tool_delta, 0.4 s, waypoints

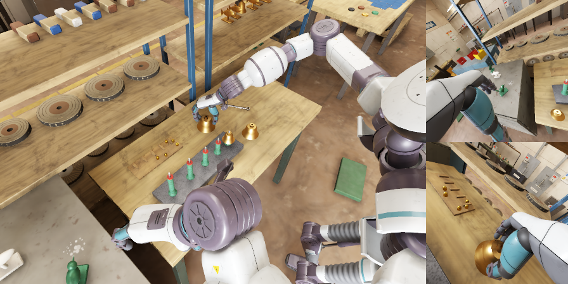R -11 940 923, 0 100 -1, -94 1 35, 66, tips 21 14 153, 34 101 155, 9 100 154. L -91 555 187, 0 100 1, 99 0 -10, 119, tips 21 14 152, 30 -130 154, 6 -130 154. Base. Camera 992, 2 77 64, 100 -3 0

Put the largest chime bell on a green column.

R500500500500500500487t500506500i500492500m500492500 L500500500 B500500500
